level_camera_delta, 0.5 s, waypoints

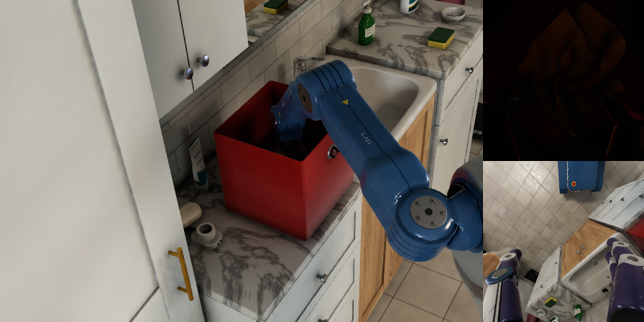R 580 743 1248, 0 100 0, -98 0 -18, 126, tips 0 -75 146, 12 74 147, -12 74 147. L 23 1105 1229, 0 100 1, 96 0 27, 98, tips 0 57 145, 12 -61 146, -12 -56 146. Camera 1126, -6 63 77, 99 10 0

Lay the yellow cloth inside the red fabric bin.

R500501501 L500506501500500500528t500520499i500487501m500480499
